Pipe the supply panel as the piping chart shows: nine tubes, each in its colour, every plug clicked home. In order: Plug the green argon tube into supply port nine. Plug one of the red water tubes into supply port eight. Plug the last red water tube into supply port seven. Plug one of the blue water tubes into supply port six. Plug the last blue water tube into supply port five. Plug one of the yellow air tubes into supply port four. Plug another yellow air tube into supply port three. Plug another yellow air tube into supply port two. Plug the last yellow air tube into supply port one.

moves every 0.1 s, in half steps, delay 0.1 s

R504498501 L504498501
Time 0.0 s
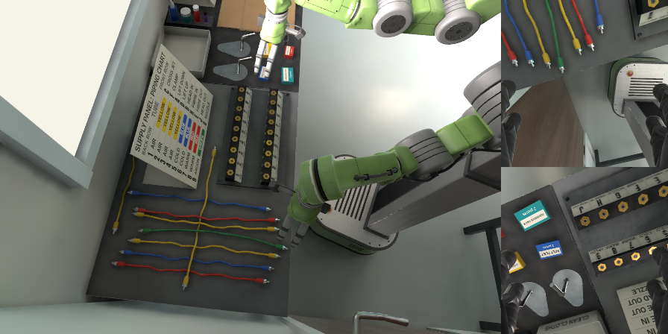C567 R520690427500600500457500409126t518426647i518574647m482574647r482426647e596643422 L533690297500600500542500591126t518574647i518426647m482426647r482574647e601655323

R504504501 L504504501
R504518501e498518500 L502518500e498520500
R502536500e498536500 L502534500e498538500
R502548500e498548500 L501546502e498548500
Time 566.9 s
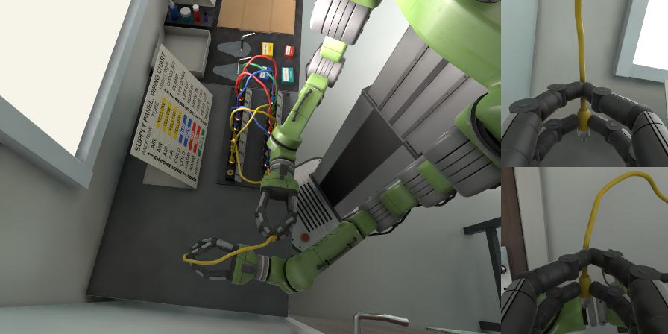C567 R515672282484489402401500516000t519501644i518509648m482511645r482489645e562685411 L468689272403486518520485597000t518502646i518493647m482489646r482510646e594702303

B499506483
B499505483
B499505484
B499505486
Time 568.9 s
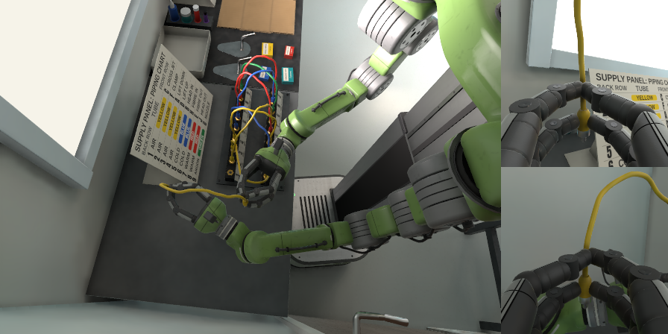C567 R500672304443489419418500558000t519501644i518509648m482511645r482489645e596685401 L453689316420486558560485579000t518502646i518493647m482489646r482510646e581702289

B497527421
B496526425
B496524430
B497522436
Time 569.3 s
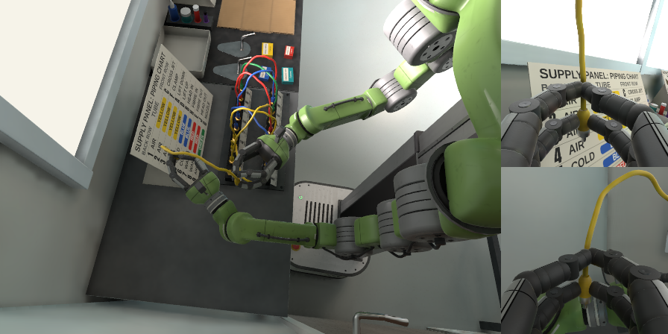C567 R496672317426489434433500574000t519501644i518509648m482511645r482489645e611685390 L453689338435486575576485563000t518502646i518493647m482489646r482510646e571702285

B498519445
B498515455
B498511467
B498507478
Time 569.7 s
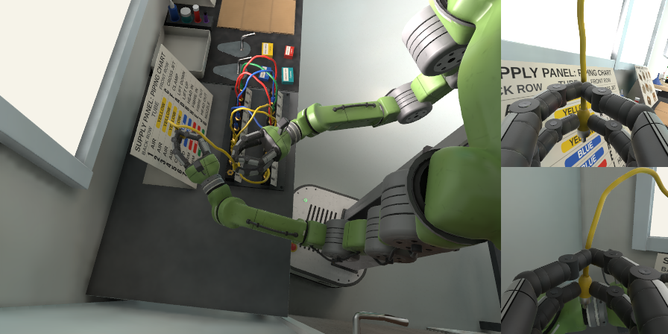C567 R495672326417489446445500584000t519501644i518509648m482511645r482489645e621685380 L456689354447486584585484551000t518502646i518493647m482489646r482510646e564702282

B499504490
hold
hold
hold
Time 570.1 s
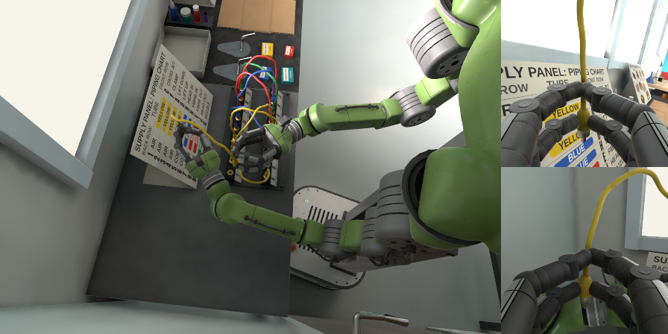C567 R495672328415489448448500585000t519501644i518509648m482511645r482489645e623685377 L456689357450486585586485548000t518502646i518493647m482489646r482510646e562702282

hold
hold
hold
hold
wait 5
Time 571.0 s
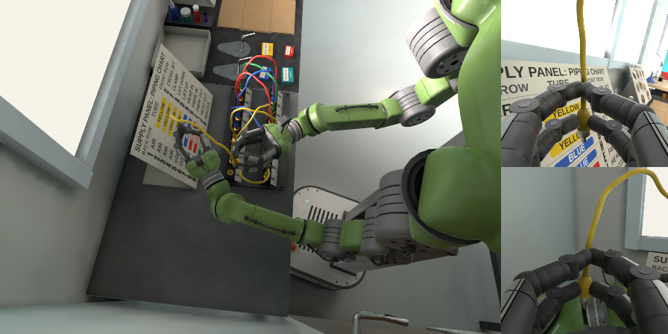C567 R495672328415489448448500585000t519501644i518509648m482511645r482489645e623685377 L456689357449486585586485549000t518501646i518493647m482489646r482510646e562702282

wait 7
R523514499499508502500 L507504496498510501500
R544530499496516505500 L514512490495522503500
R560546504496524505500 L517518484494530505500
R564552509499526504500 L519518481494534505500
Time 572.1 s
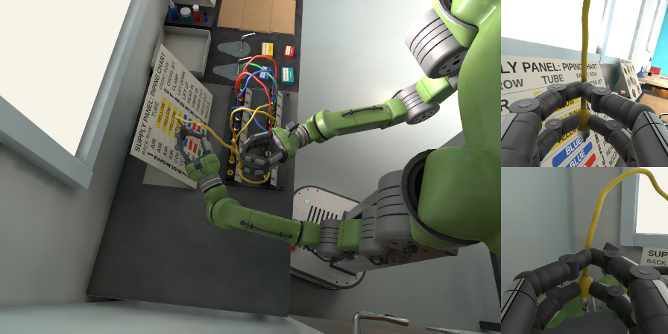C567 R500676328412487455454501589000t519501644i518509648m482511645r482489645e627687380 L458691355458488590591487540000t518502646i518493647m482489646r482510646e560702282

R567554514499526502500 L519522479494536505500
R568548517499526504500 L520524477494538505500
R568542523499524504500 L522524477494536506500
R568540529499522504500 L522524477494536506500
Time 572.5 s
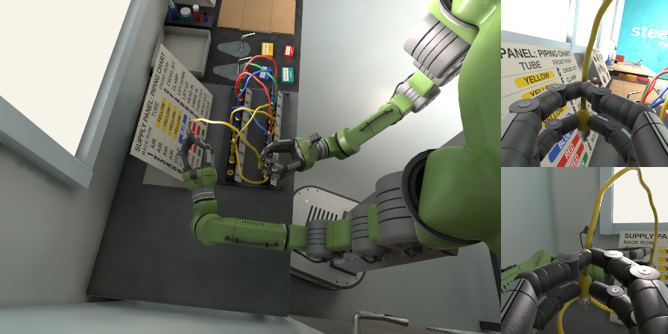C567 R514687332405485472471500596000t519501644i518509648m482511645r482489645e634693394 L463696351483490598598491517000t518502646i518493647m482489646r482510646e552701282

R565540539499520502500 L524526476496536505500
R559542545500520500500 L527528475496536505500
R547546552501522498500 L530532476496534505500
R535550555501524498500 L536534478498534506500
